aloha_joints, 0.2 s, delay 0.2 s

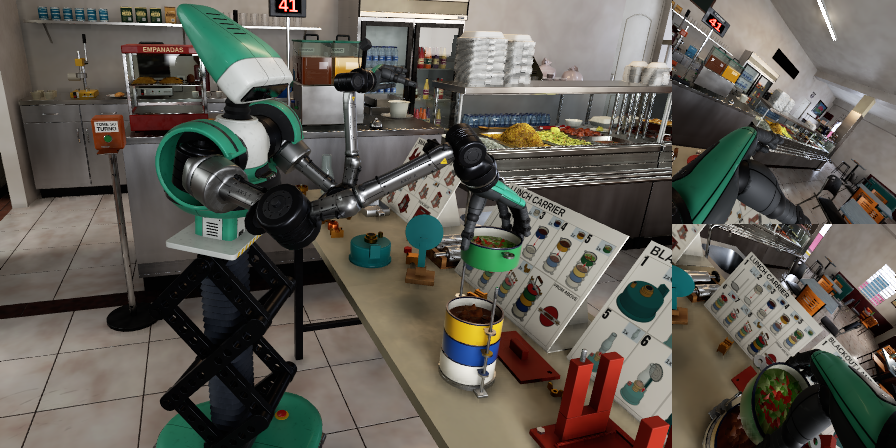R joints 81 33 -40 60 74 -86 -28, 645 -233 287, 1 1 -100, 70 71 2, 96, tips 16 -14 122, 21 107 123, 4 107 125, -12 104 122, -28 100 105. L joints 52 -6 -1 138 115 90 -112, 404 380 531, 90 40 -17, 36 -91 -21, 96, tips 15 12 123, 21 -106 124, 4 -106 125, -13 -107 122, -28 -104 102. Torso joints 293. Base. Camera 567 -1175 646, -22 91 -35, 97 24 2
[0.905, -0.098, -0.020, 2.416, 2.013, 1.575, -1.963, 1.00, 0.015, 0.012, 0.123, 0.021, -0.106, 0.124, 0.004, -0.106, 0.125, -0.013, -0.107, 0.122, -0.028, -0.104, 0.102, 1.417, 0.571, -0.695, 1.048, 1.298, -1.499, -0.493, 1.00, 0.016, -0.014, 0.122, 0.021, 0.107, 0.123, 0.004, 0.107, 0.125, -0.012, 0.104, 0.122, -0.028, 0.100, 0.105, 0.293, 0.000, 0.000, 0.000]

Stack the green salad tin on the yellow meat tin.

[0.905, -0.098, -0.019, 2.417, 2.014, 1.575, -1.964, 1.00, 0.015, 0.012, 0.123, 0.021, -0.106, 0.124, 0.004, -0.106, 0.125, -0.013, -0.107, 0.122, -0.028, -0.104, 0.102, 1.354, 0.645, -0.656, 1.099, 1.342, -1.519, -0.514, 0.95, 0.011, -0.003, 0.124, 0.020, 0.097, 0.126, 0.005, 0.095, 0.126, -0.010, 0.097, 0.123, -0.028, 0.099, 0.105, 0.293, 0.000, 0.000, 0.000]
